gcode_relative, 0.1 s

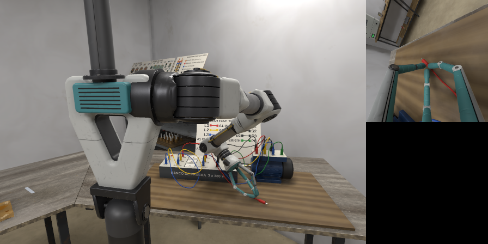R 456 -375 938, -44 -64 -63, 36 52 -78, 7, tips 0 -11 197, 8 5 197, -8 5 197. Base. Camera -462 -307 1461, 94 26 -21, 26 -97 -3

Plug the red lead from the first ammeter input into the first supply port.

G91 G1 X0.1 Y0.1 Z-3.3 A0.0 B0.0 C0.0 S0.3
M100 (thumb) 0.0 10.2 -2.3
M100 (index) -10.9 -6.6 -4.3
M100 (middle) 11.2 -6.5 -4.3
